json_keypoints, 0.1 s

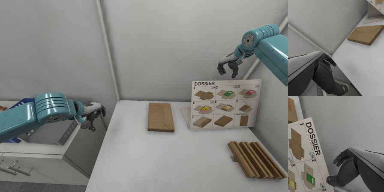R 648 -456 1158, 0 -48 -88, 95 27 -14, 44, tips 15 17 124, 21 77 125, 4 77 125. L 433 215 1021, 0 0 -100, -97 23 0, 47, tips 15 -4 124, 15 -89 124, 6 -43 74. Base. Camera 138 1 1421, 77 1 -64, 1 -100 0
{"right": {"points": [647.4, -398.6, 1263.6, 617.4, -464.6, 1162.7, 678.7, -447.0, 1153.5], "thumb": [15.2, 17.2, 124.4], "index": [21.1, 76.7, 125.3], "middle": [4.2, 76.7, 125.2]}, "left": {"points": [432.5, 215.5, 1141.1, 400.6, 223.2, 1021.0, 465.4, 207.7, 1021.3], "thumb": [15.0, -4.4, 123.5], "index": [15.3, -89.0, 124.2], "middle": [6.0, -43.2, 74.0]}, "base": [0.0, 0.0, 0.000]}

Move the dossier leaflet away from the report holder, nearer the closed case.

{"right": {"points": [666.2, -415.5, 1254.3, 637.8, -486.7, 1156.5, 698.9, -467.8, 1146.4], "thumb": [15.1, 17.1, 124.4], "index": [21.1, 77.1, 125.4], "middle": [4.2, 76.9, 125.2]}, "left": {"points": [432.9, 215.3, 1141.0, 400.9, 223.0, 1020.9, 465.6, 207.5, 1021.1], "thumb": [14.3, -4.1, 123.4], "index": [15.1, -89.5, 124.6], "middle": [6.1, -43.3, 73.8]}, "base": [-0.1, 0.1, 0.000]}
